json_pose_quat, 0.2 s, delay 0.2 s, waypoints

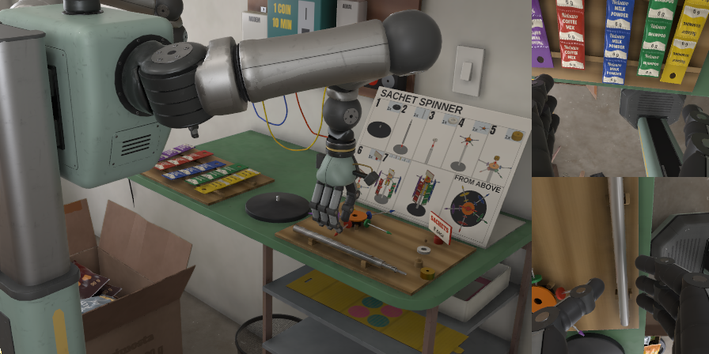R 458 -254 87, 1 0 -100, -100 -1 -1, 32, tips 0 -26 145, 23 24 147, 0 24 147, -23 24 147. L 477 304 164, 0 0 -100, 0 -100 0, 126, tips 0 76 145, 23 -74 147, 0 -74 147, -23 -74 147. Base. Camera -553 -1020 682, 67 65 -37, 70 -72 0
{"right": {"position": [0.458, -0.254, 0.087], "rotation": [0.001, -0.711, 0.704, -0.004], "gripper": 0.032, "thumb": [0.000, -0.026, 0.145], "index": [0.023, 0.024, 0.147], "middle": [0.000, 0.024, 0.147], "ring": [-0.023, 0.024, 0.147]}, "left": {"position": [0.477, 0.304, 0.164], "rotation": [0.000, -1.000, 0.000, 0.001], "gripper": 0.126, "thumb": [0.000, 0.076, 0.145], "index": [0.023, -0.074, 0.147], "middle": [0.000, -0.074, 0.147], "ring": [-0.023, -0.074, 0.147]}, "base": [0.000, 0.000, 0.000]}

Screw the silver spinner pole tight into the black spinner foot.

{"right": {"position": [0.457, -0.258, 0.046], "rotation": [0.004, -0.708, 0.707, -0.002]}, "base": [0.000, 0.001, 0.000]}
